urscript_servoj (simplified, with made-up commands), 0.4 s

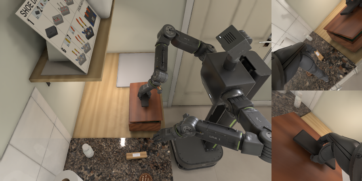R joints 118 19 -115 105 77 -68 99, 523 -12 152, -5 6 -100, 99 -14 -6, 23, tips 13 20 104, 20 58 105, 6 54 104, -9 36 47, -19 36 42. L joints -14 119 16 124 92 -42 35, 469 285 190, 0 0 -100, -97 25 0, 81, tips 13 10 103, 18 -89 104, 3 -90 105, -11 -90 102, -24 -88 86. Torso joints 730. Base. Camera 645 666 1088, -6 -62 -78, -99 14 -3
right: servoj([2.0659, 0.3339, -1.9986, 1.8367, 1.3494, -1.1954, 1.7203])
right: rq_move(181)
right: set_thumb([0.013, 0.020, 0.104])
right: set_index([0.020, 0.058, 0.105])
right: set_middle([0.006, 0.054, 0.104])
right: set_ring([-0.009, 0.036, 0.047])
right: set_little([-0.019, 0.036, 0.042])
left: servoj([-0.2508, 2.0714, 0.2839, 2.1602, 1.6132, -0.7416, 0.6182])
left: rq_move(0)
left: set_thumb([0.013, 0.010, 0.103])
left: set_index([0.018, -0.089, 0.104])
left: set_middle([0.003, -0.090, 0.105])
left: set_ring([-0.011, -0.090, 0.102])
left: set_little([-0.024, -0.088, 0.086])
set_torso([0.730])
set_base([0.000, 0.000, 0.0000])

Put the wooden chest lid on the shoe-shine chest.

right: servoj([2.0477, 0.3366, -2.0100, 1.8499, 1.3187, -1.1879, 1.7564])
right: rq_move(228)
right: set_thumb([0.014, 0.035, 0.101])
right: set_index([0.019, 0.048, 0.103])
right: set_middle([0.005, 0.045, 0.099])
right: set_little([-0.018, 0.036, 0.042])
left: servoj([-0.2498, 2.0707, 0.2831, 2.1614, 1.6121, -0.7419, 0.6191])
set_base([0.000, 0.000, 0.0001])
